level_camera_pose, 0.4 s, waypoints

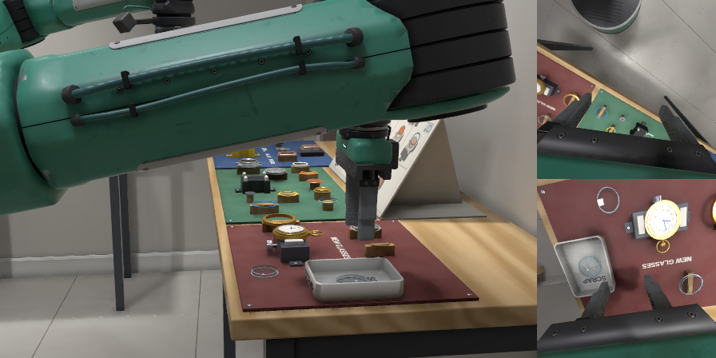R 123 266 866, -1 100 0, -13 0 99, 57. L -153 146 1119, 0 100 0, -49 0 87, 110. Camera 329, 0 23 97, 100 0 0
R531567466499600500487500599057 L462536530500600500451500587110

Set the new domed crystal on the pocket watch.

R538566499500600500487500599064
